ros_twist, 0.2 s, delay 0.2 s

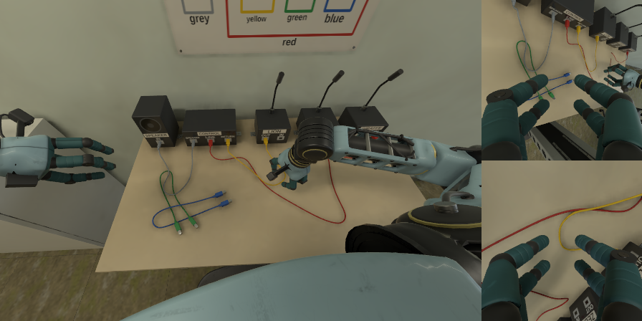R 348 -235 100, 21 -2 -98, 94 28 20, 30, tips 19 -23 131, 19 24 131, -19 25 131, -19 -24 131. L 413 204 264, 23 -63 -74, -16 -78 61, 31, tips 19 23 131, 19 -24 132, -19 -24 132, -19 24 132. Base. Head -17 55. Camera 121 -21 580, 55 -17 -82, -29 -96 0

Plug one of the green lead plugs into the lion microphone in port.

right_twist: {linear: {x: 0.000, y: 0.000, z: 0.000}, angular: {x: 0.00, y: 0.00, z: 0.00}}
right_gripper: {position: 0.011}
right_thumb: {thumb_x: 0.000, thumb_y: 0.024, thumb_z: -0.010}
right_index: {index_x: 0.000, index_y: -0.025, index_z: -0.010}
right_middle: {middle_x: 0.000, middle_y: -0.023, middle_z: -0.010}
right_ring: {ring_x: 0.000, ring_y: 0.024, ring_z: -0.010}
left_twist: {linear: {x: 0.067, y: -0.073, z: -0.083}, angular: {x: 0.13, y: 0.45, z: 0.54}}
left_gripper: {position: 0.024}
left_thumb: {thumb_x: 0.000, thumb_y: 0.012, thumb_z: -0.003}
left_index: {index_x: 0.000, index_y: -0.011, index_z: 0.002}
left_middle: {middle_x: 0.000, middle_y: -0.011, middle_z: 0.002}
left_ring: {ring_x: 0.000, ring_y: 0.011, ring_z: 0.002}
cmd_vel: {linear: {x: 0.000, y: 0.000}, angular: {z: 0.00}}
head: {pan: 0.00, tilt: 0.00}
